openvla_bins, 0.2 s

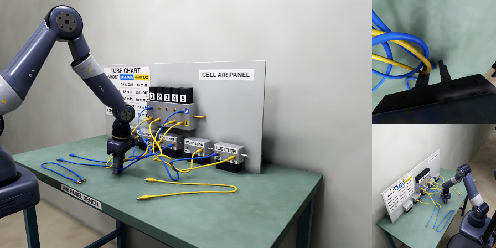R -259 173 1030, -15 96 22, -21 19 -96, 26. Base. Camera 390, -1 -98 -20

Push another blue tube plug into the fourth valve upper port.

128 128 128 128 128 128 0 128 128 128
